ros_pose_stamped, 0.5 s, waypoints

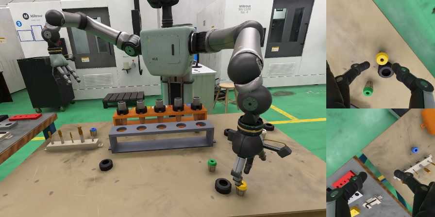R 478 -438 268, 1 1 -100, 12 99 1, 54, tips 0 -37 144, 23 102 129, 0 35 146, -23 101 131. L 640 456 71, -1 0 -100, 93 -36 -1, 43, tips 0 31 145, 23 -103 129, 0 -29 146, -23 -103 129. Base. Camera 1100 418 450, -85 -39 -36, -40 92 -5
right_pose: {position: {x: 0.4778, y: -0.4377, z: 0.2680}, orientation: {x: 0.058, y: 0.998, z: 0.004, w: 0.003}}
right_gripper: {position: 0.0537}
right_thumb: {thumb_x: 0.0000, thumb_y: -0.0366, thumb_z: 0.1443}
right_index: {index_x: 0.0230, index_y: 0.1022, index_z: 0.1289}
right_middle: {middle_x: 0.0000, middle_y: 0.0348, middle_z: 0.1462}
right_ring: {ring_x: -0.0230, ring_y: 0.1007, ring_z: 0.1310}
left_pose: {position: {x: 0.6403, y: 0.4561, z: 0.0708}, orientation: {x: -0.826, y: -0.564, z: 0.002, w: 0.003}}
left_gripper: {position: 0.0429}
left_thumb: {thumb_x: 0.0000, thumb_y: 0.0314, thumb_z: 0.1447}
left_index: {index_x: 0.0230, index_y: -0.1029, index_z: 0.1289}
left_middle: {middle_x: 0.0000, middle_y: -0.0291, middle_z: 0.1462}
left_ring: {ring_x: -0.0230, ring_y: -0.1027, ring_z: 0.1288}
base: {forward: 0.0000, left: 0.0000, turn_left: 0.000}

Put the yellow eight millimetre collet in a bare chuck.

right_pose: {position: {x: 0.4780, y: -0.4378, z: 0.2678}, orientation: {x: 0.058, y: 0.998, z: 0.004, w: 0.003}}
right_gripper: {position: 0.0543}
right_thumb: {thumb_x: 0.0000, thumb_y: -0.0369, thumb_z: 0.1444}
right_index: {index_x: 0.0230, index_y: 0.1023, index_z: 0.1288}
right_middle: {middle_x: 0.0000, middle_y: 0.0359, middle_z: 0.1462}
right_ring: {ring_x: -0.0230, ring_y: 0.1028, ring_z: 0.1288}
left_pose: {position: {x: 0.6430, y: 0.4553, z: 0.0310}, orientation: {x: -0.826, y: -0.564, z: 0.001, w: -0.001}}
left_gripper: {position: 0.0426}
left_thumb: {thumb_x: 0.0000, thumb_y: 0.0310, thumb_z: 0.1446}
left_index: {index_x: 0.0230, index_y: -0.1029, index_z: 0.1291}
left_middle: {middle_x: 0.0000, middle_y: -0.0295, middle_z: 0.1463}
left_ring: {ring_x: -0.0230, ring_y: -0.1024, ring_z: 0.1290}
base: {forward: 0.0000, left: -0.0001, turn_left: 0.000}
